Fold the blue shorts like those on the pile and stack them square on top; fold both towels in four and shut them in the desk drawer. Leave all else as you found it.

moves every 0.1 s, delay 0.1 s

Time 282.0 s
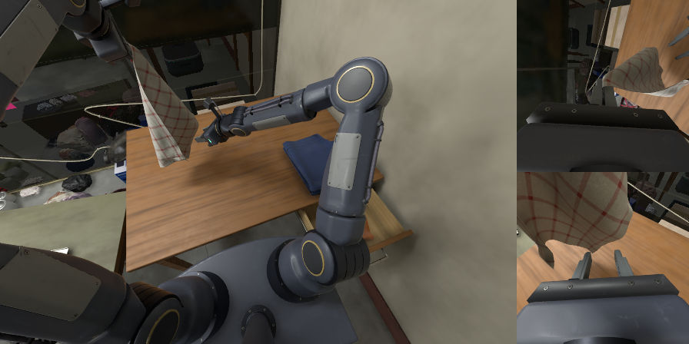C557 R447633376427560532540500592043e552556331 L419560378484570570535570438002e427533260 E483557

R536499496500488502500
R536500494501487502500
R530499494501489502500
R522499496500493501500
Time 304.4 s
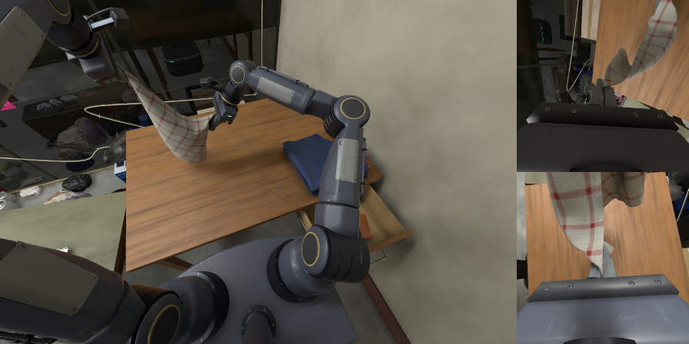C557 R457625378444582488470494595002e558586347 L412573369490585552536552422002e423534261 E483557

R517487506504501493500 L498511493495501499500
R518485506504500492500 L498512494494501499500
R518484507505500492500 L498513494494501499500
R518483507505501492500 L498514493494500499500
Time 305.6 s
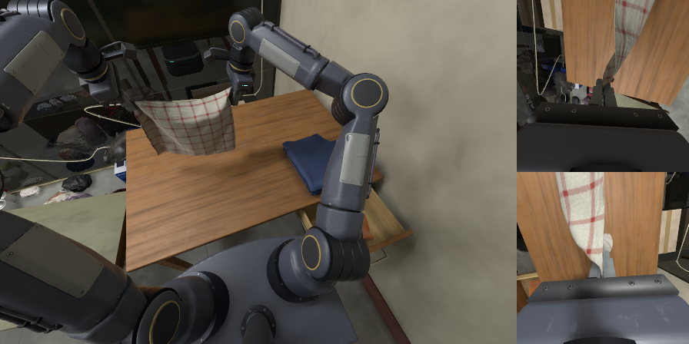C557 R480605388477597508468485593002e555567339 L409592363497596527536527411002e421537268 E483557

R512487504504500494500 L499511495495500499500
R510489503503500495500 L499509495496500499500
R507491503502500496500 L499507497497500500500
R505494501502500497500 L500504498498500500500
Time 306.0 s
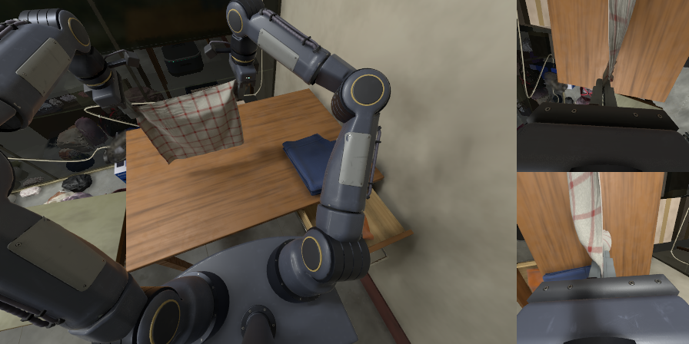C557 R485600390486598513466483593002e553563337 L408597361498598520536519409002e420539271 E483557

R503496500 L500502498
L500501498499500500500
R501499499
hold
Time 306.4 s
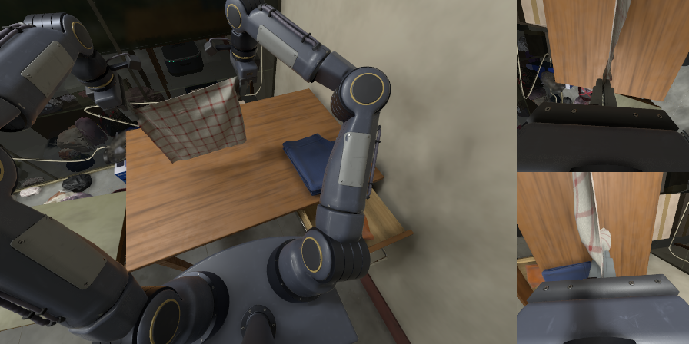C557 R486598391489598514466483592002e552562336 L408598360498598518536517409002e420539272 E483557

hold
hold
hold
hold
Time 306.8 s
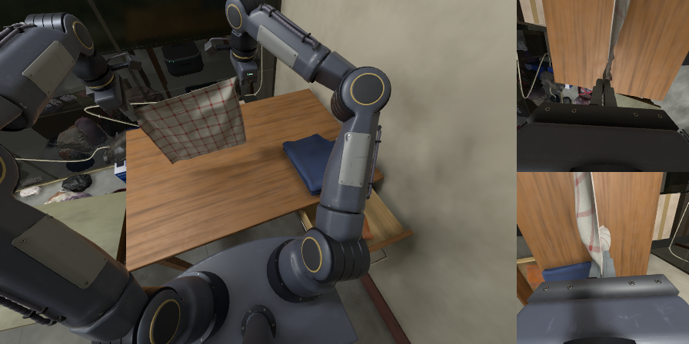C557 R486598391489598514466483592002e553562336 L408598361498598518536517408002e421539272 E483557

hold
hold
hold
hold
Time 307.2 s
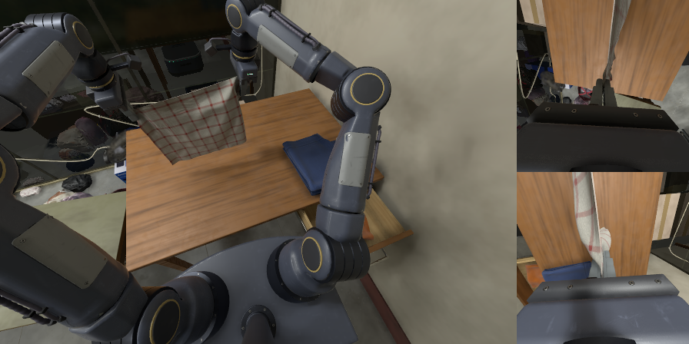C557 R486598391489598514466483592002e553562336 L408598361498598518536517408002e421539272 E483557

hold
hold
hold
hold
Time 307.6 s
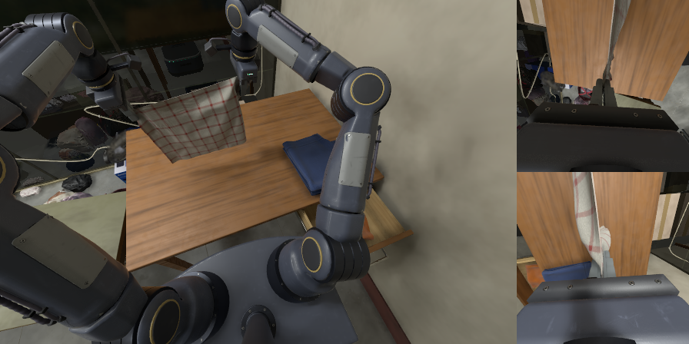C557 R486598391489598514466483592002e553562336 L408598361498598518536517408002e421539272 E483557

hold
hold
hold
R501502499501500499500 L500501498
R501504499501500498500 L500504498500500501500
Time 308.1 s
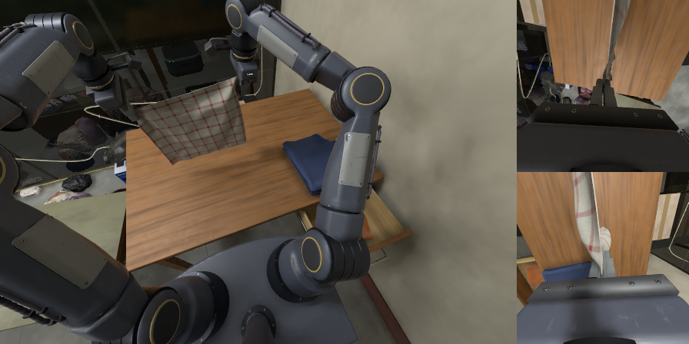C557 R486598391489598514466483592002e553562336 L408598361498598518536517408002e421539272 E483557

R501508499501500496500 L500508498499500502500
R501511498502500495500 L500511498499500503500
R502515498503500493500 L500515498498500504500
R503516498503500492500 L500517497498500505500e507500506
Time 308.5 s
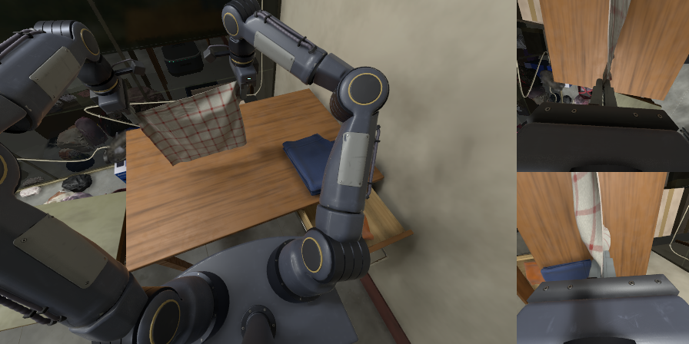C557 R487602391494598516465483592002e552562336 L408602360496598517536517408002e421539272 E483557

R502518498503499492500 L499519497498500506500
R502519498503500492500e494506505 L499519497498500506500
R502518498503500492500 L499518497498500505500
R502517499503500492500 L500517497498500505500
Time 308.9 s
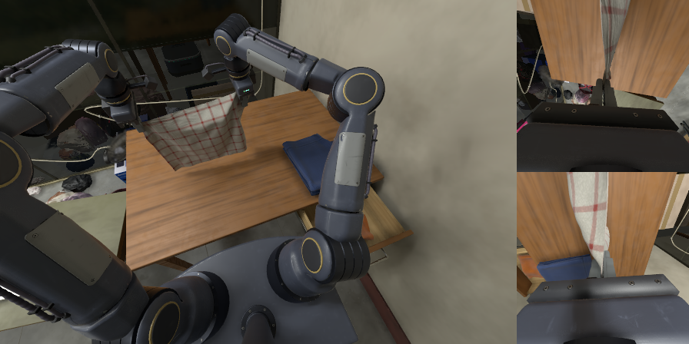C557 R488610390506598521462483591002e550563337 L407610359487598514534517408002e423539274 E483557

R502516499503500492500 L500516497498500505500
R502513498503500494500 L500513498499500504500
R502508498502500496500 L500508499499501502500
R501505499501500497500 L500506498499500502500
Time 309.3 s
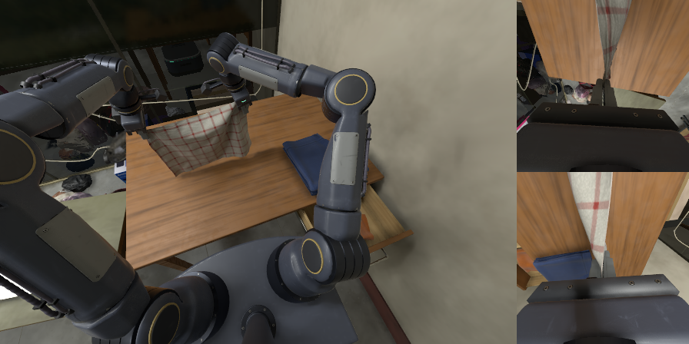C557 R488617390517595525461483590002e548564338 L407617359481598511533517407002e425540276 E483557

R500503499
hold
R501499499
hold
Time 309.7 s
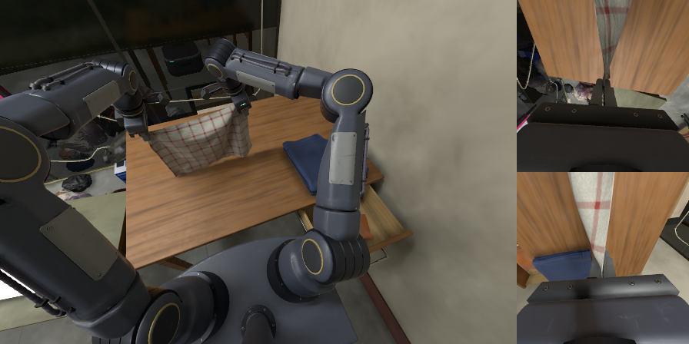C557 R489619390519595526460484590002e547565338 L407619359479597510533517407002e426540277 E483557

hold
hold
hold
hold
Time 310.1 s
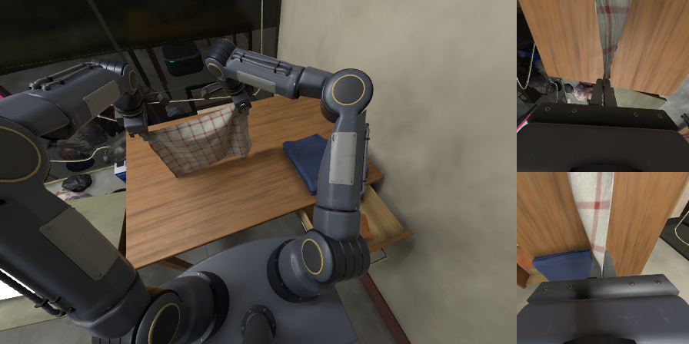C557 R489619390519595525460484590002e547565338 L407619359479597510533517407002e426540277 E483557

hold
hold
hold
hold
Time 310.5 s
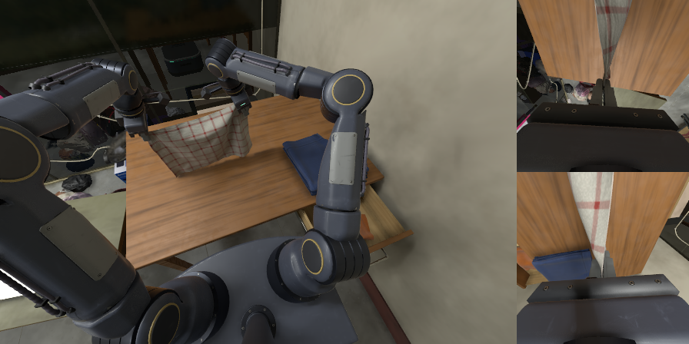C557 R489619390519595525460484590002e547565338 L407619359479597510533517407002e426540277 E483557

hold
hold
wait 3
R501501497 L501501496
R503503494 L502503493
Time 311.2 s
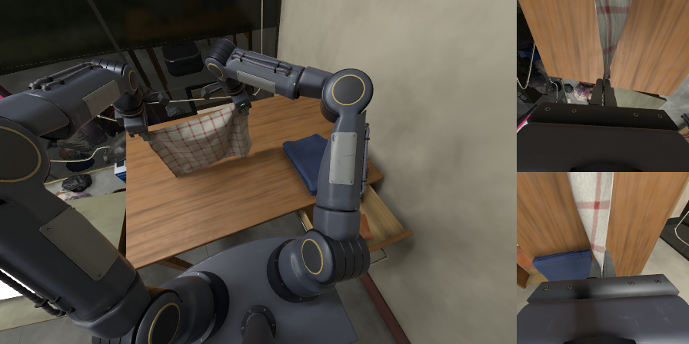C557 R489619390519595525460484590002e547565338 L407619359479597510533517407002e426540277 E483557

R505505490 L503505490
R506507487 L504507487
R506508486 L505508486
R506509486e510500499 L505509485
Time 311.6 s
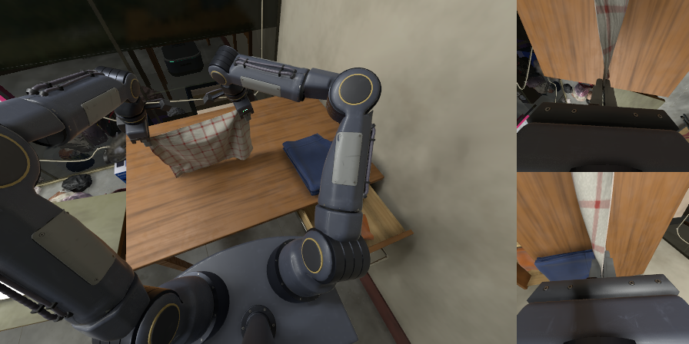C557 R491622386519595526460484590002e550564337 L408622354479597511533517407002e425539274 E483557

R506510485e510501499 L505510484
R507511484e510500498 L506511483
R507511482e510498497 L507512483
R507513481e510498497 L507512481
